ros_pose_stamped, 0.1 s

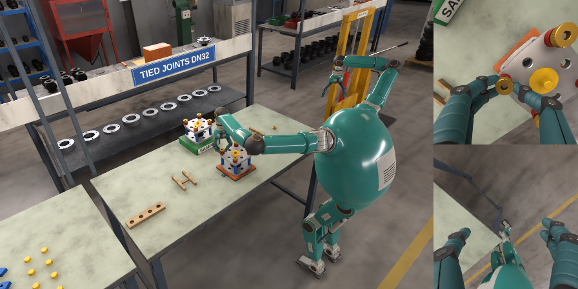R 367 -412 221, 0 0 -100, -66 -75 1, 121, tips 0 -70 145, 12 68 146, -12 68 147. L 485 481 139, 1 0 -100, -72 -69 -1, 19, tips 0 18 144, 12 -19 146, -12 -17 146. Base. Camera -565 1326 1111, 65 -50 -57, -63 -77 -5
right_pose: {position: {x: 0.3666, y: -0.4117, z: 0.2207}, orientation: {x: 0.936, y: -0.352, z: -0.001, w: 0.002}}
right_gripper: {position: 0.1208}
right_thumb: {thumb_x: 0.0000, thumb_y: -0.0698, thumb_z: 0.1451}
right_index: {index_x: 0.0115, index_y: 0.0685, index_z: 0.1464}
right_middle: {middle_x: -0.0115, middle_y: 0.0679, middle_z: 0.1465}
left_pose: {position: {x: 0.4850, y: 0.4812, z: 0.1386}, orientation: {x: -0.920, y: 0.391, z: -0.006, w: 0.001}}
left_gripper: {position: 0.0187}
left_thumb: {thumb_x: 0.0000, thumb_y: 0.0178, thumb_z: 0.1444}
left_index: {index_x: 0.0115, index_y: -0.0190, index_z: 0.1464}
left_middle: {middle_x: -0.0115, middle_y: -0.0170, middle_z: 0.1456}
base: {forward: 0.0000, left: 0.0000, turn_left: 0.000}

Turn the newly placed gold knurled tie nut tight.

right_pose: {position: {x: 0.3665, y: -0.4119, z: 0.2207}, orientation: {x: 0.936, y: -0.352, z: -0.001, w: 0.002}}
right_gripper: {position: 0.1204}
right_thumb: {thumb_x: 0.0000, thumb_y: -0.0694, thumb_z: 0.1452}
right_index: {index_x: 0.0115, index_y: 0.0677, index_z: 0.1466}
right_middle: {middle_x: -0.0115, middle_y: 0.0676, middle_z: 0.1466}
left_pose: {position: {x: 0.4850, y: 0.4811, z: 0.1386}, orientation: {x: -0.903, y: 0.431, z: -0.006, w: 0.000}}
left_gripper: {position: 0.0037}
left_thumb: {thumb_x: 0.0000, thumb_y: -0.0082, thumb_z: 0.1314}
left_index: {index_x: 0.0115, index_y: 0.0050, index_z: 0.1364}
left_middle: {middle_x: -0.0115, middle_y: 0.0030, middle_z: 0.1376}
